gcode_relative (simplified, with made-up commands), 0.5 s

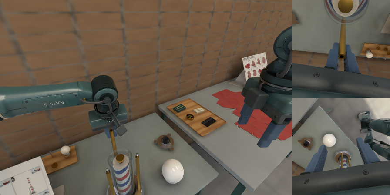R 330 -310 431, -1 0 -100, -100 9 1, 64. L 488 64 307, 21 5 -98, -25 97 0, 13. Base. Head -8 32. Camera 118 -12 684, 84 -12 -53, -14 -99 0

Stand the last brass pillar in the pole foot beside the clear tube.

T2 G91 G1 X0.4 Y0.2 Z-69.0 A0.0 B0.0 C0.0 S9.8
